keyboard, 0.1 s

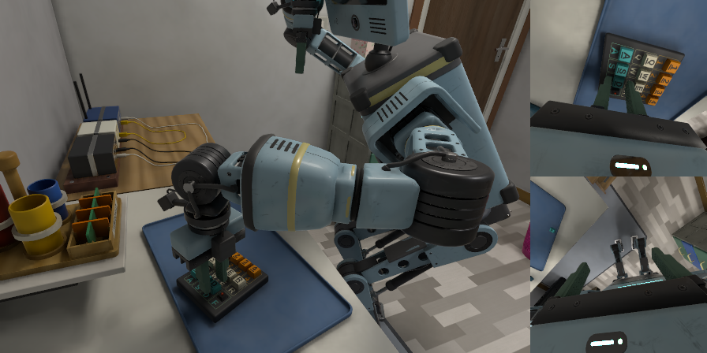R 99 142 890, 0 100 0, 14 0 99, 110. L -80 420 391, 1 100 -1, 69 0 72, 25. Base. Camera 467, 1 48 88, 100 -2 0

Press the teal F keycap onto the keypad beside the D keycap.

L> d3 r5 w7 q3
